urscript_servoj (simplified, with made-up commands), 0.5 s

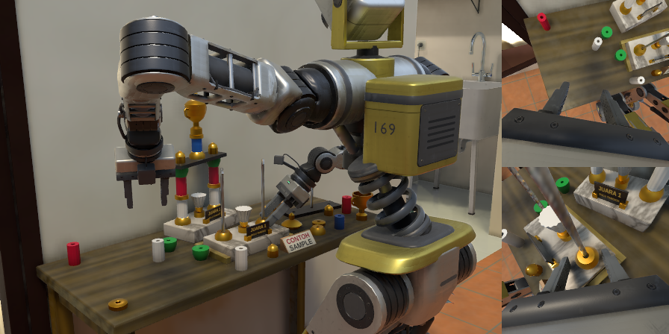R joints 29 47 -64 118 42 -42 5, 384 -57 56, 36 60 -71, 86 -52 0, 56. L joints 37 112 -54 137 91 -42 3, 317 342 206, 37 -21 -91, -48 -88 0, 56. Torso joints 366. Base. Camera -617 893 532, 72 -65 -24, -67 -74 -1
right: servoj([0.4985, 0.8271, -1.1211, 2.0508, 0.7372, -0.7330, 0.0797])
right: rq_move(125)
left: servoj([0.6462, 1.9568, -0.9345, 2.3950, 1.5839, -0.7414, 0.0482])
left: rq_move(124)
set_torso([0.366])
set_base([0.000, 0.000, 0.0000])

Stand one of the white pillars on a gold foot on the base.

right: servoj([0.4005, 0.8747, -1.0921, 2.3189, 0.5564, -0.8810, 0.2609])
left: servoj([0.6451, 1.9556, -0.9358, 2.3942, 1.5816, -0.7402, 0.0489])
set_base([0.000, 0.000, 0.0002])
